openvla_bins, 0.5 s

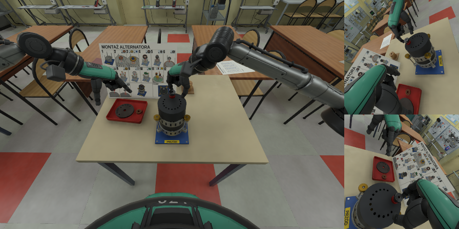R 21 -87 476, 0 62 79, -76 -51 40, 24, tips 15 22 124, 14 77 126, 6 43 74, -10 41 66, -21 40 59. L -211 -68 456, 0 63 77, -83 43 -35, 72, tips 15 12 123, 15 -105 124, 6 -43 74, -10 -40 66, -22 -39 59. Base. Head 0 48. Camera 1365, 0 -62 -78

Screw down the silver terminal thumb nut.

137 121 134 128 128 128 45 128 128 128 129 124 128 128 128 128 128 128 128 128 128 128 128 128 128 128 128 128 190 128 128 128 128 128 128 128 128 128 128 128 128 128 128 128 128 128 128 128 128
